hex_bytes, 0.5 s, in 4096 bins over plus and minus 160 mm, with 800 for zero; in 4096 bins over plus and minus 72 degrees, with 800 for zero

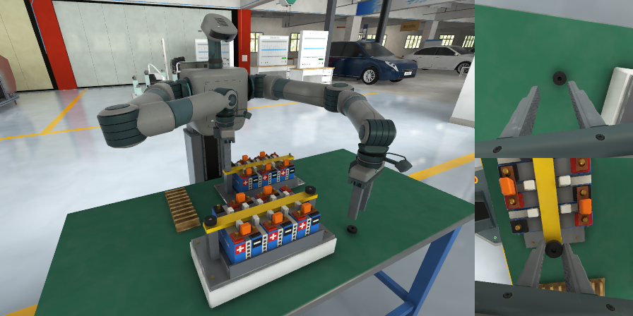R -45 406 804, 1 100 0, 17 0 -99, 29. L 369 461 588, 0 100 1, -75 1 -66, 50. Base. Camera 538, -1 42 91, 100 2 0

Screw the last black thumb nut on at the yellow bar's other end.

800800800800800800FFF80683889A7FD7FD7F79B8800800800
